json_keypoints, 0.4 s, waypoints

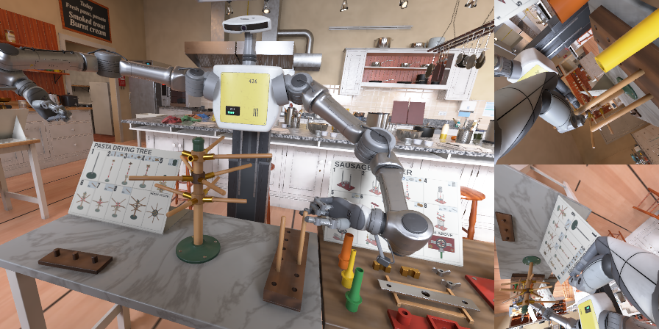R 487 -550 380, 6 99 -14, -50 -9 -86, 0, tips 17 40 134, 20 53 135, 7 47 74, -11 45 66. L 570 298 183, 38 -93 0, 93 38 0, 7, tips 16 -34 134, 17 -68 135, 7 -47 80, -11 -44 71. Base. Camera 1145 251 471, -94 -20 -27, -23 97 6
{"right": {"points": [479.8, -669.0, 396.6, 492.4, -549.5, 388.8, 482.3, -551.2, 371.6], "thumb": [16.9, 40.1, 133.7], "index": [19.9, 52.9, 134.9], "middle": [7.1, 47.1, 73.8], "ring": [-10.7, 44.6, 65.8]}, "left": {"points": [525.3, 409.3, 183.1, 583.0, 303.2, 183.1, 557.8, 293.0, 183.1], "thumb": [15.9, -34.0, 133.6], "index": [16.7, -68.1, 134.7], "middle": [6.8, -46.7, 79.7], "ring": [-11.0, -43.5, 70.6]}, "base": [0.0, 0.0, 0.000]}

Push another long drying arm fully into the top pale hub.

{"right": {"points": [479.8, -668.8, 396.8, 492.3, -549.3, 388.9, 482.3, -551.1, 371.7], "thumb": [17.9, 43.2, 132.8], "index": [19.9, 55.9, 134.9], "middle": [7.0, 47.1, 74.2], "ring": [-10.7, 44.6, 65.7]}, "left": {"points": [525.4, 409.3, 183.6, 579.9, 301.9, 183.6, 561.0, 294.2, 183.6], "thumb": [16.7, -38.6, 134.3], "index": [17.7, -62.8, 135.5], "middle": [6.8, -46.9, 80.5], "ring": [-10.6, -43.5, 71.2]}}
